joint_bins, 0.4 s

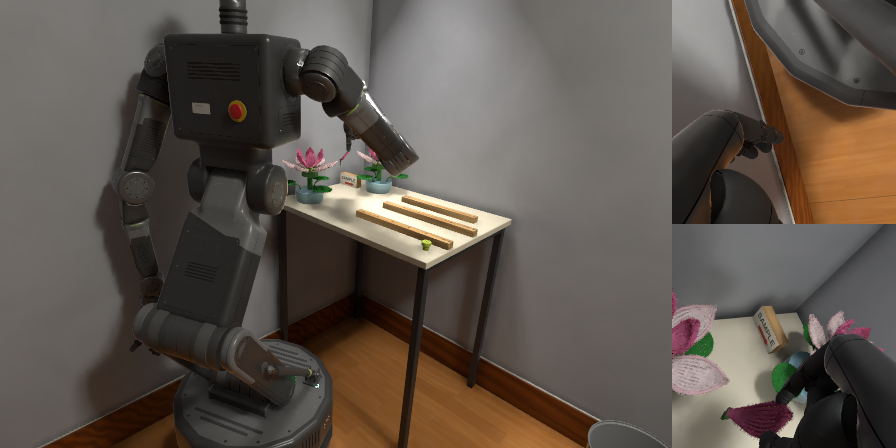R joints 42 28 -37 110 33 -90 30, 491 -124 979, -1 2 -100, 96 27 0, 15, tips 15 25 124, 15 65 125, 7 45 63, -10 43 56, -22 42 50. L joints -24 13 -30 33 -13 -13 43, -154 289 415, -67 10 -73, -74 -3 67, 96, tips 15 12 123, 21 -106 124, 4 -106 125, -13 -107 122, -28 -104 102. Torso joints 353. Base. Camera -910 -615 1256, 87 33 -36, 37 -93 3

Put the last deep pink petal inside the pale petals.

140 85 99 127 76 81 191 2 128 128 128 128 128 128 128 128 128 128 128 128 128 128 128 128 128 128 128 128 128 128 255 128 128 128 128 128 128 128 128 128 128 128 128 128 128 128 128 128 128 128
